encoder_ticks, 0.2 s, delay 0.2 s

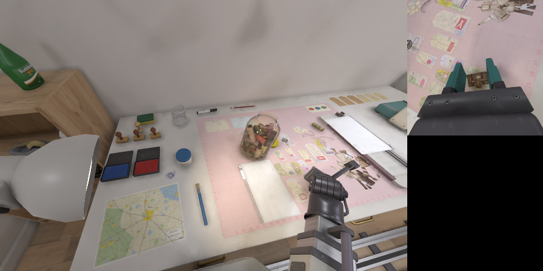R joints -47 20 26 -21 -42 -152, 479 396 38, 69 38 -62, 48 -88 0, 43. Torso joints 434. Base. Camera -30 247 561, 12 65 -75, 98 -19 0
1512,20,26,1804,1571,316,43,434,0,0,2048

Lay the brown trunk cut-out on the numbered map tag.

1518,26,32,1849,1519,281,41,434,0,0,2048
